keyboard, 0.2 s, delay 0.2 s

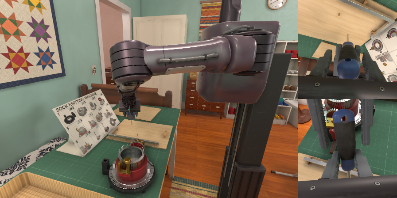R -107 389 830, 5 62 -78, -100 0 -7, 28. L -104 363 806, -4 77 64, -100 -1 -6, 56. Base. Camera 560, 0 32 95, 100 0 0

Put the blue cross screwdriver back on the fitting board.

R> d2 f1 w2 x28 L> d1 r24 s20
